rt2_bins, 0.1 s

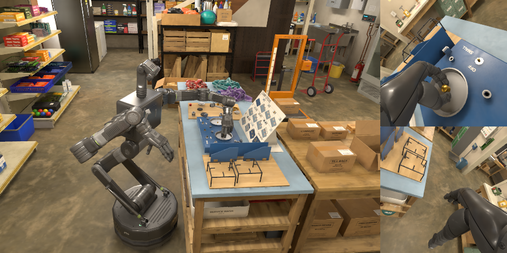R 392 -402 242, 0 0 -100, 99 17 0, 96, tips 15 -12 123, 21 106 124, 4 106 125, -13 107 122, -28 104 102. L 523 194 71, -1 1 -100, -33 94 1, 17, tips 16 -31 123, 24 -63 125, 6 -64 124, -10 -42 57, -22 -41 52. Base. Camera 920 -1264 962, -35 80 -49, 91 42 3

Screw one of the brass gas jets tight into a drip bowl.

0 128 128 128 128 128 128 0 128 128 128 128 128 128 128 128 128 128 128 128 128 128 128 128 128 128 128 128 163 202 128 128 128 128 128 128 128 127 129 128 129 129 128 129 129 128 128 128
